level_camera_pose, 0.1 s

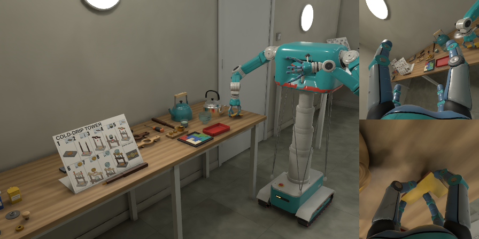R 382 831 2244, 0 100 2, 62 1 -79, 22, tips 0 -16 123, 47 0 123, 0 20 123, -50 0 123. L 628 418 1843, -93 14 34, 34 1 94, 126, tips 0 73 123, 73 0 123, 0 -73 123, -73 0 123. Base. Camera 864, -2 36 93, 100 4 0
R596708811500600502562501421022t500500500i500500500m500500500r500500500 L657605711407514534534501594126t500500500i500500500m500500500r500500500 B500500500

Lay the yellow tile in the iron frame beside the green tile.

R595695809499600501562501421007t500517490i476500495m500476486r526500496
